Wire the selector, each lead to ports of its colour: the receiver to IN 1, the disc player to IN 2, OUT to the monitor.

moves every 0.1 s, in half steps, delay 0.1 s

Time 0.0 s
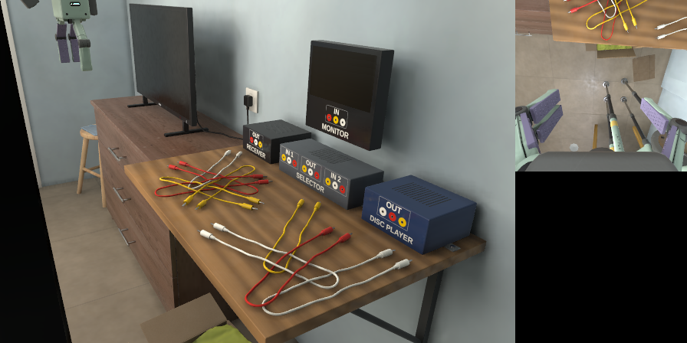C522 R411532470500600500557500418120e334513448

hold
B504503500
B515510500
B528519500
B539527500
B545531500
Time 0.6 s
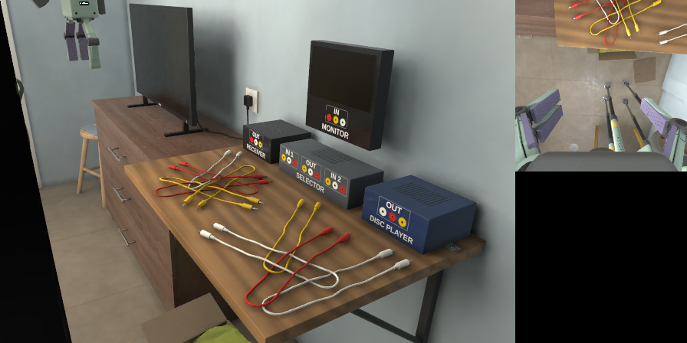C522 R414531479500600500557500418120e337513454

B544529499
B537524499
B525517500
B511508500
hold
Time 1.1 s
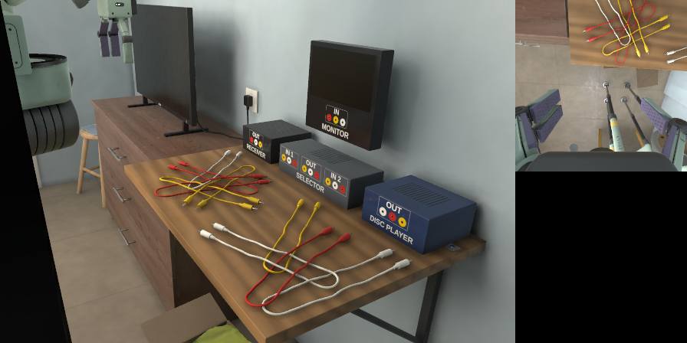C522 R422532501500600500557500418120e346513477

hold
hold
hold
hold
hold
R513508495500504500460e503488496
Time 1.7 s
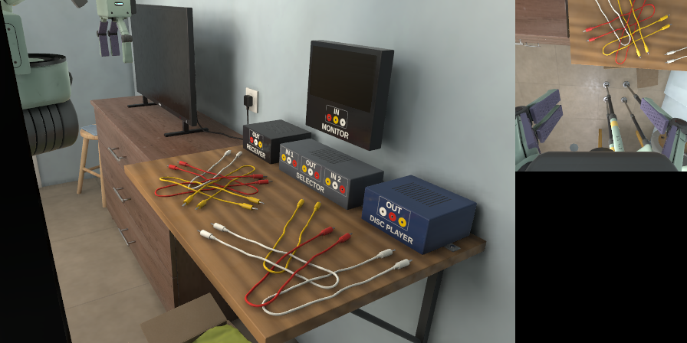C522 R422532500500600500557500418120e346513477

R529520492500510500460e511488503
R557536484500522500460e523484515
R577548479500530500460e539490532
R588556475500534500460e551498548
R594560472500536500460e563506558
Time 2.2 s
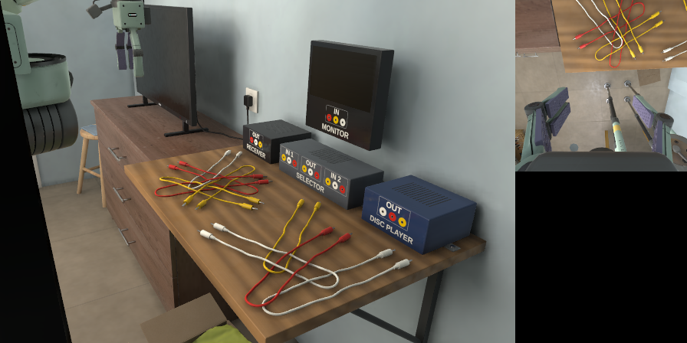C522 R433538497500600500545500411096e351510481

R598560472499538498460e571508560
R596558473499536498460
R596560473501538497460e586528564
R596562473501538497468e594534562
R596560473499536498500e596528552
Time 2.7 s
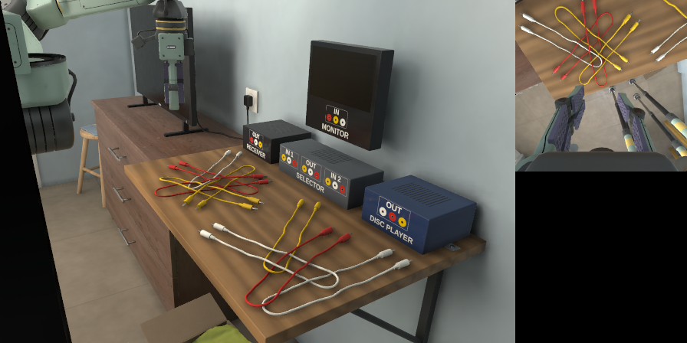C522 R457554490499600500514500401051e370513496

R596560473499536498500e601524543
R596560473501536497500e599524535
R598562472501538497500e604524528
R597562475502538499500
R597562475501538497500
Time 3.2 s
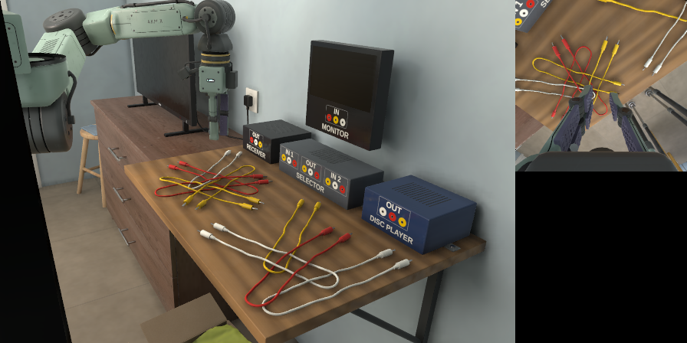C522 R482570483499600500481499402028e396519507

R591564476501536497500
R579562478501532497500
R551554485499524498500e555526501
R526540494499516498500
R507520501
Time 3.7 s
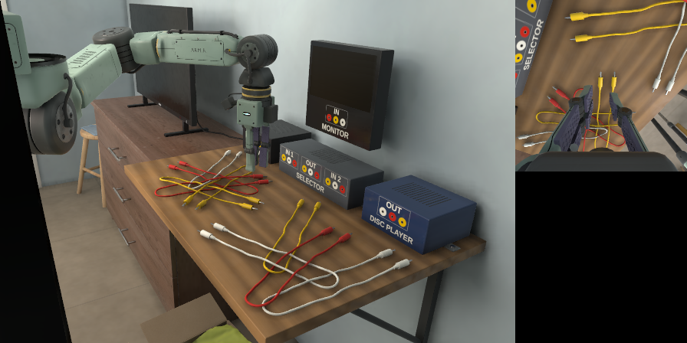C522 R503586477499600500452499412028e419528510

hold
hold
hold
hold
R496514505
R488532508
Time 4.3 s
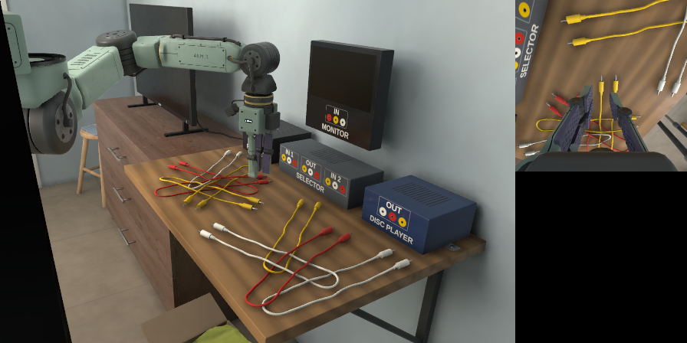C522 R504588477500600500450500413028e420529510

R480558510
R479574511e481536507
R484570508e487528505
R493550504
R498528501
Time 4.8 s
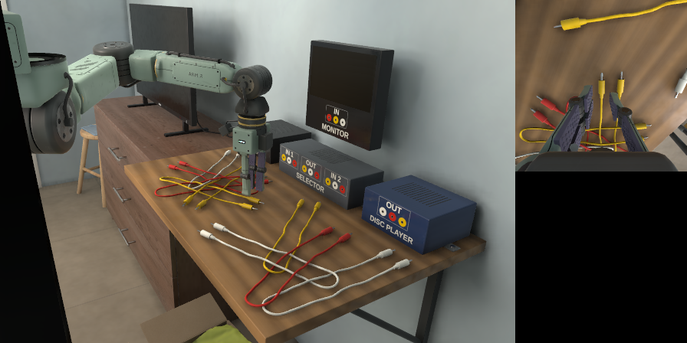C522 R500602479500600500450500413028e416536511

R500514500
hold
hold
R500500500
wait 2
R500500500500502500472
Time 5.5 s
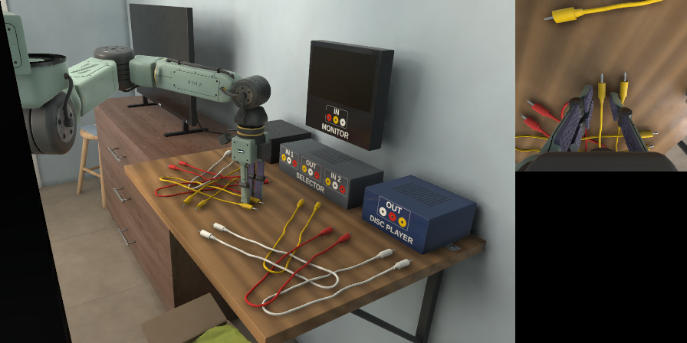C522 R500607479500600500450500413028e415538512

hold
hold
hold
hold
hold
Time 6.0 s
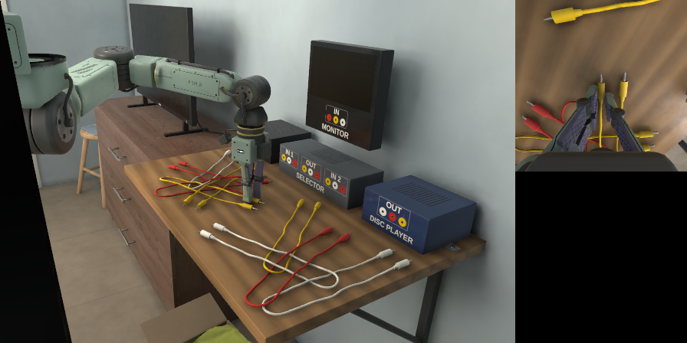C522 R500607479500600500449500414011e415538512

hold
hold
R500498500
R500494500
R500476500500494500500
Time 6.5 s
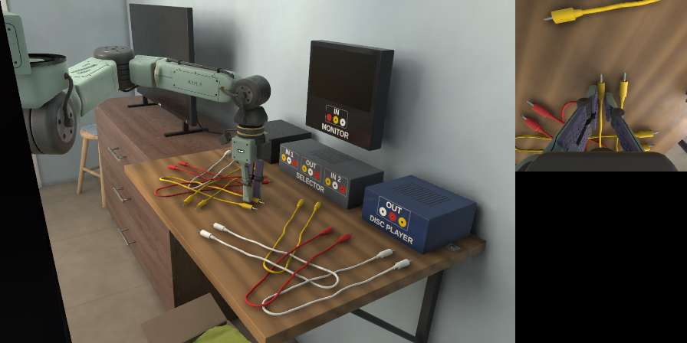C522 R500606479500600500449500414011e415538512

R500450500500486500500
R499430512500478500500
R497422529499470498500e479458495
R493436553499464498500e470464495
R489458575499462498500e462478497
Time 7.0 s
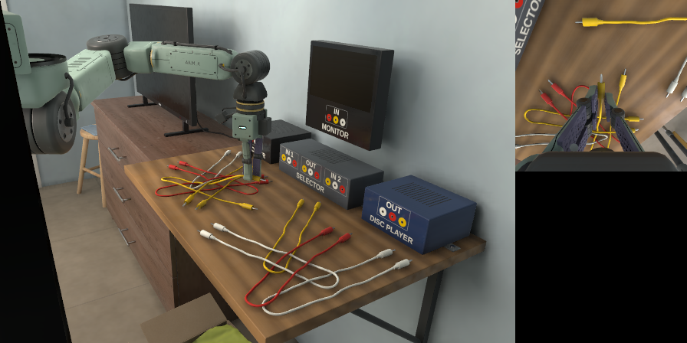C522 R499591483501600500466500406011e413532511

R486482588499462498500e463492499
R487494597501462497500
R487502594501462497500
R487506594502462499500
R487506594502462499500e479502499
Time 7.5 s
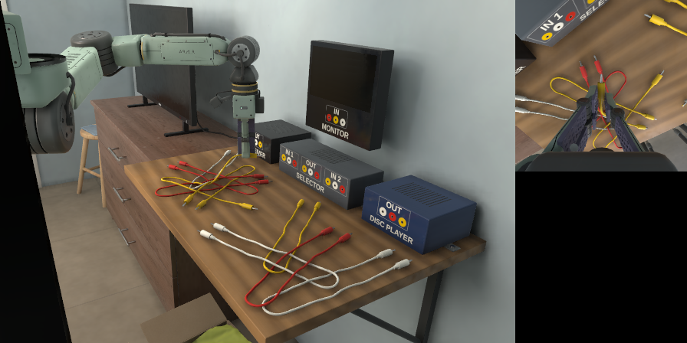C522 R496588507503600500500500400011e404530511

R487504594501462497500e484502499
R486502595501462497500e488502499
R487504594501462497500e496504500
R489510593504462498500e503504501
R494516593504462498500e511512503
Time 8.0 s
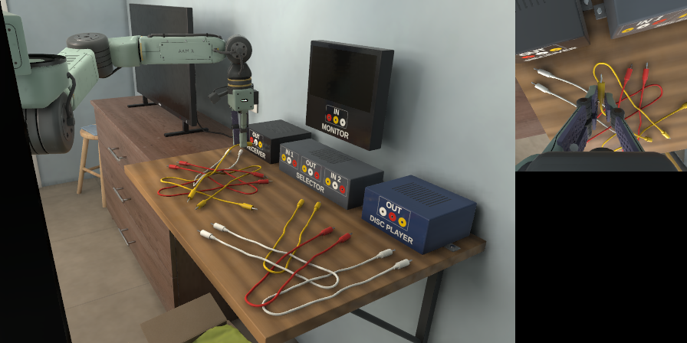C522 R493589531505600501534499406011e401531511

R502526575504470498500e518516504
R511536553502480499500e524516503
R514534531502490499500
R508520512
R504508503
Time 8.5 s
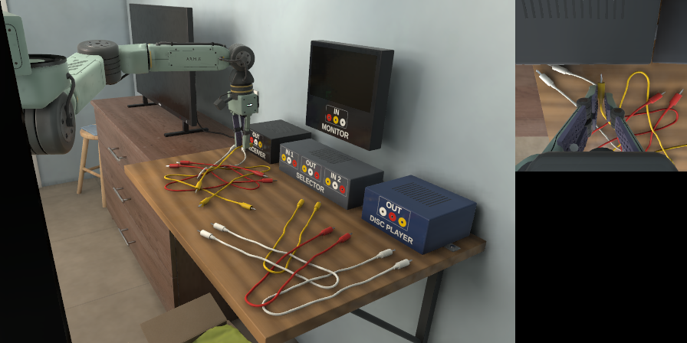C522 R494596546505600503552500415011e406535511

hold
hold
hold
hold
hold
R506500504500498500500
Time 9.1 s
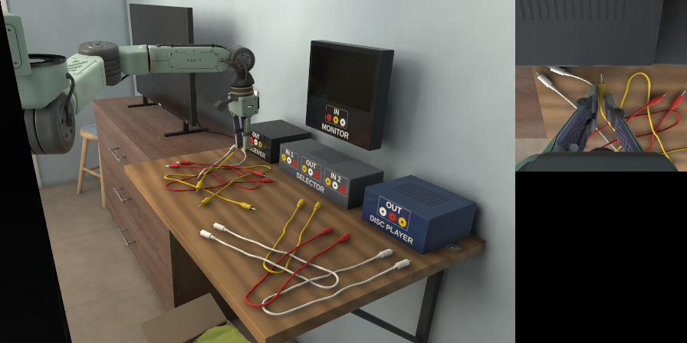C522 R494597546505600503552500415011e406536512

R510500506
R513502507500498500500
R510500506
R510500506
R511500508502500499500
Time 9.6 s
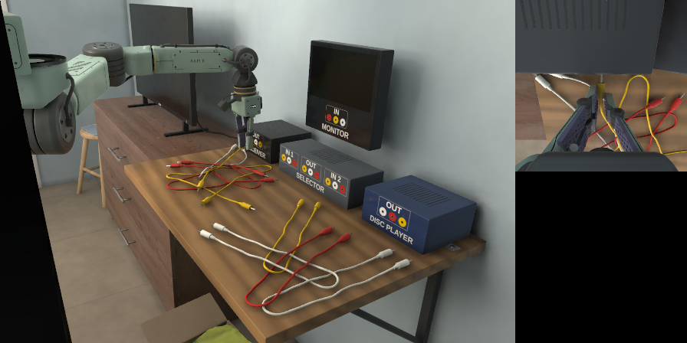C522 R496597548505600503553500415011e409536512

R513500509
R515500508
R519500511
R519500511503500496500
R519502511
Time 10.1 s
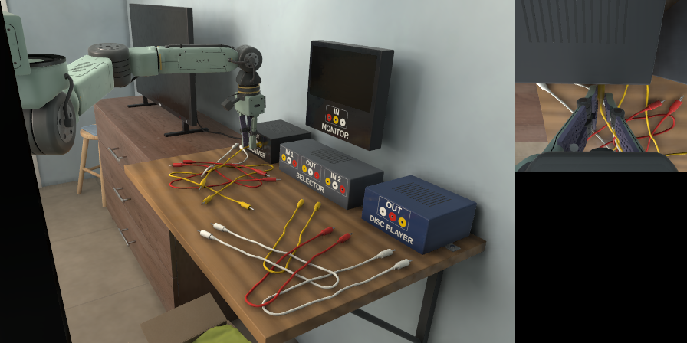C522 R499597549505600503553500415011e413537512

R519502511
hold
hold
hold
hold
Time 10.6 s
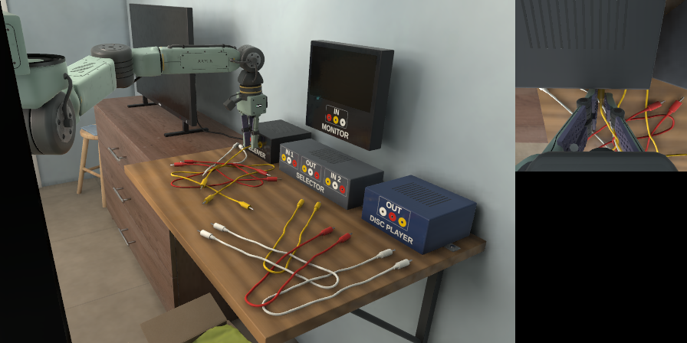C522 R500597550505600503553500415011e414537512

hold
R506500504
R500500500
R499500498
hold
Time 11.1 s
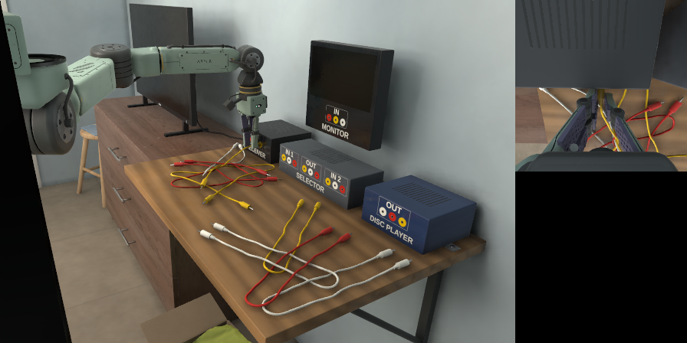C522 R500597550506600504553501415011e413537512

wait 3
R499500498
hold
R498500496
hold
hold
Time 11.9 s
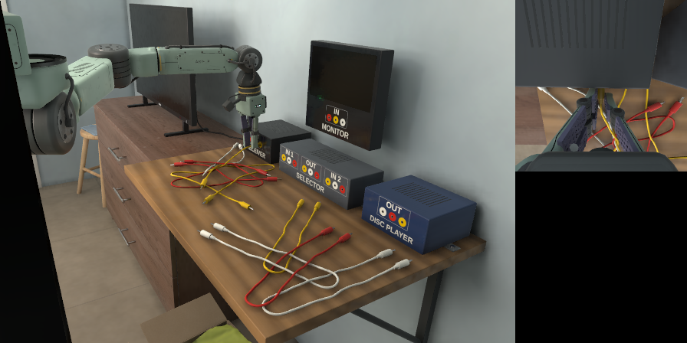C522 R500597550507600505553501415011e412537512

R498500496498500501517
hold
R499500498
hold
hold
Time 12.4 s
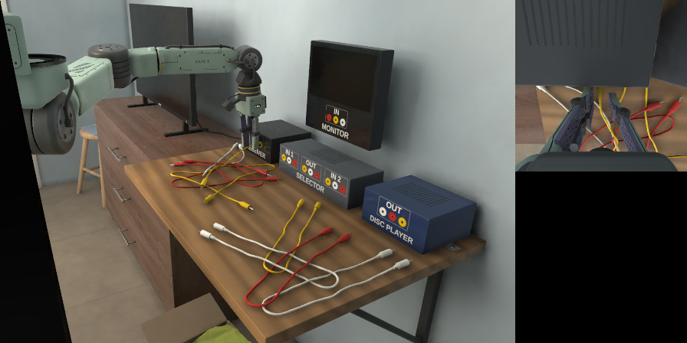C522 R499597549506600504554500416028e412537512

hold
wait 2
R497484499
R495466494500502500500e492478497
R501442479500508500500e495466496
R510432461499518503500e505458493
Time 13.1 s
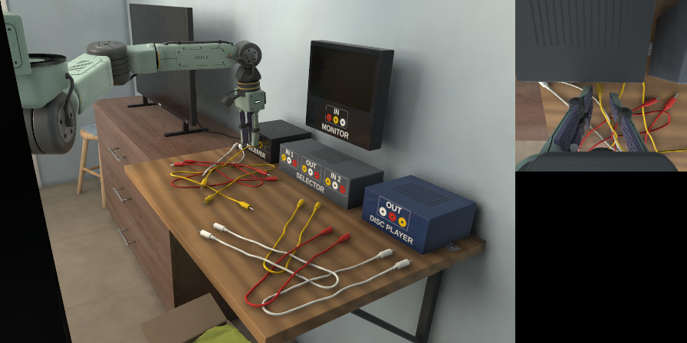C522 R499593548506600504552500415028e412536512

R526450433497526504500
R542476407498534505500
R548496392496536506500e534494496
R550502391496538506500e542492494
R546506396498536505500e542496494
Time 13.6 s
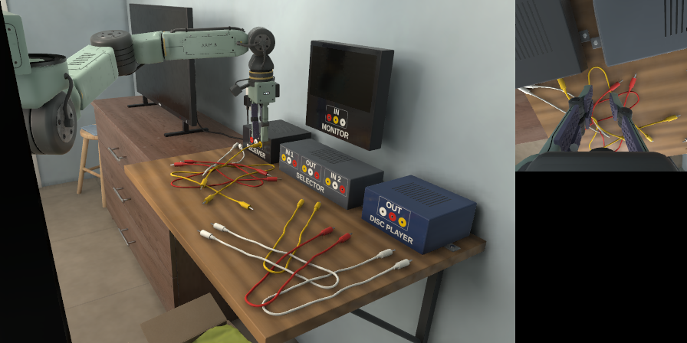C522 R508584527503600501528500404028e416529510

R542514407498532505500e542504494
R529522434497524504500
R515528468499516503500
R503518492
R500508500
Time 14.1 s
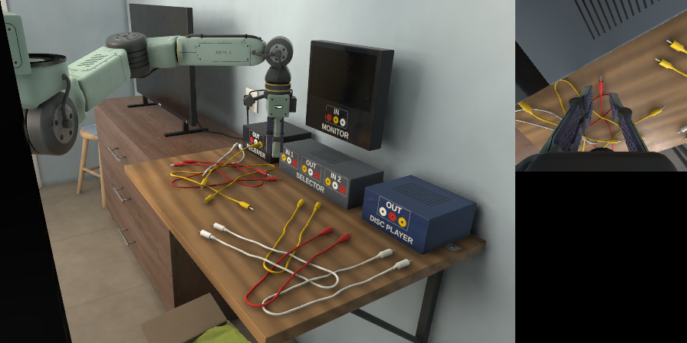C522 R516589510500600501505501400028e425530509

hold
hold
R500500500
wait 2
R493512499500500500496
R486530498
R478556496
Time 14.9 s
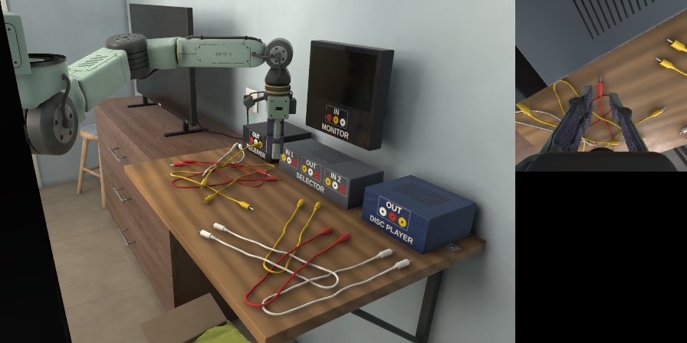C522 R515590510500600500506500400026e425531509

R476572497e475528508
R480568497
R493546499
R499528498
R500516500
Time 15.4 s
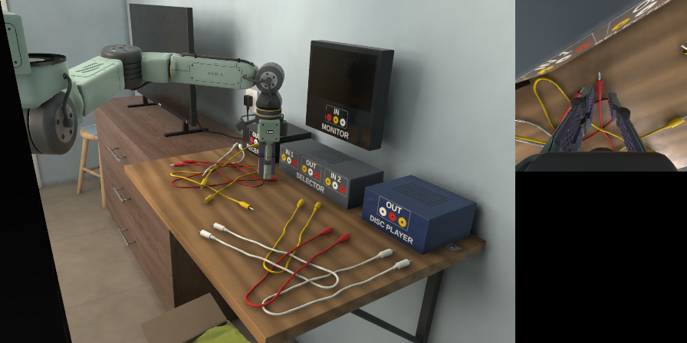C522 R510604509500600500506500400024e420538511

hold
hold
R500500500
hold
hold
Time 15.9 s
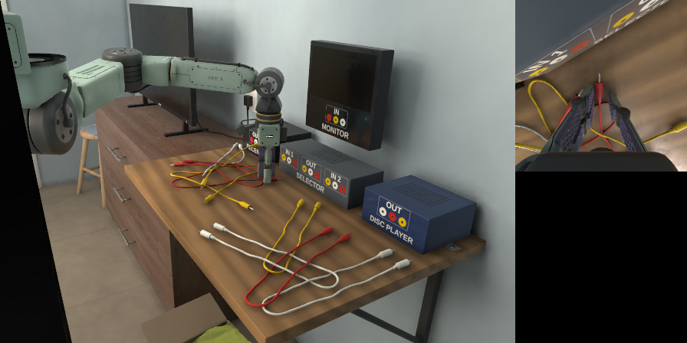C522 R510606509500600500506500400024e420539511

R500500500500500500476
hold
hold
hold
hold
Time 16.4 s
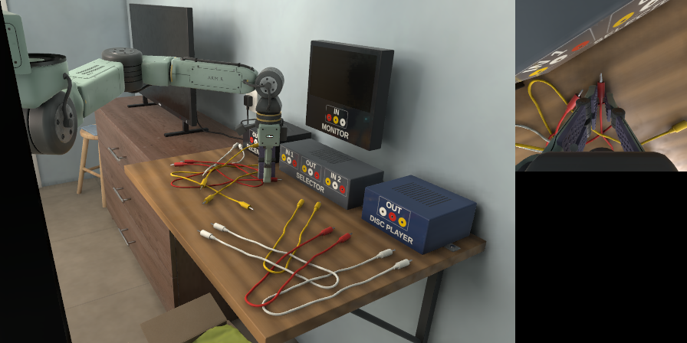C522 R510606509500600500506500400012e420539511

hold
hold
hold
R500498500
R502494499
